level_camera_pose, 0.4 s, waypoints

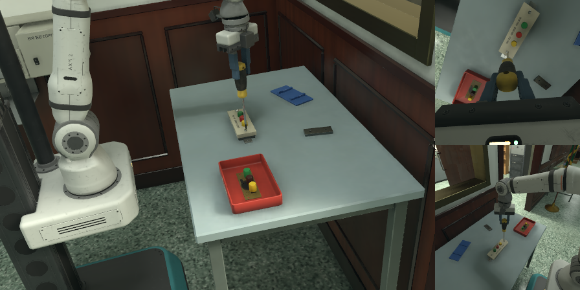R 11 445 1111, 1 100 0, 72 0 69, 31. Base. Camera 1414, -6 51 86, 99 12 0
R503611528501600500572500569031 B500500500

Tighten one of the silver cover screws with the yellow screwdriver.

R503611529500600500486500599022
